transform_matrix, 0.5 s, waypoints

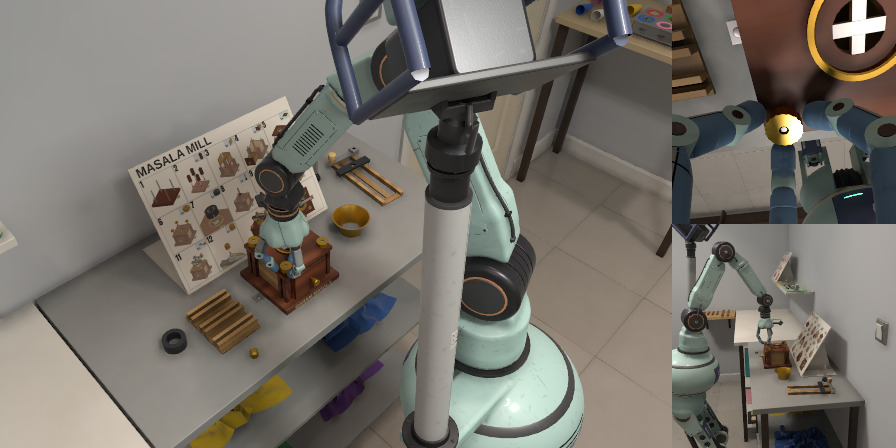R 364 127 118, 0 0 -100, -63 -78 0, 27, tips 0 -23 147, 19 12 147, -17 9 146. Base. Camera -315 669 1049, 51 -52 -68, -70 -72 2
matrix: 0.776 -0.630 0.003 0.364 -0.630 -0.776 -0.001 0.127 0.003 -0.001 -1.000 0.118; gripper: 0.027; thumb: 0.000 -0.023 0.147; index: 0.019 0.012 0.147; middle: -0.017 0.009 0.146
base: 0.000 0.000 0.000

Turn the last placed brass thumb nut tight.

matrix: 0.913 0.407 -0.002 0.365 0.407 -0.913 -0.006 0.124 -0.004 0.004 -1.000 0.119; gripper: 0.031; index: 0.020 0.013 0.147; middle: -0.020 0.011 0.146
